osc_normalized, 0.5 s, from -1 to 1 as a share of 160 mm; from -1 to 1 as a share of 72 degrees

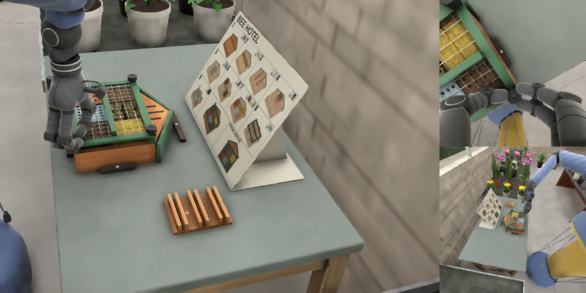R 432 -496 89, 0 -1 -100, -69 -72 1, 11, tips 0 -19 158, 15 15 159, -15 15 159. Base. Camera 281 -1409 754, 40 69 -60, 89 -45 7

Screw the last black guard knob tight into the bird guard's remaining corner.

[0.001, -0.005, 0.004, -0.001, -0.011, -0.722, 1.00, 0.000, -0.019, 0.010, 0.000, 0.020, 0.010, 0.000, 0.020, 0.011, 0.000, 0.000, 0.000]
